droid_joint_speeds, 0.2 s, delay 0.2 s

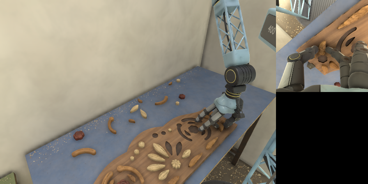R joints 68 82 -2 136 -5 -38 -78, 144 -234 48, 2 1 -100, 97 22 2, 21, tips 0 -24 176, 30 112 168, 0 20 178, -30 111 168. Torso joints 850. Base. Camera 404 424 661, 19 -80 -56, -98 -21 -4

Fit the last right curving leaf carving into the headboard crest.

[0.00, 0.00, 0.00, 0.00, 0.00, 0.00, 0.00, 0.85, 0.000, -0.006, 0.000, 0.000, -0.006, 0.006, 0.000, 0.000, 0.000, 0.000, 0.000, 0.000, 0.000, 0.000, 0.000, 0.00]
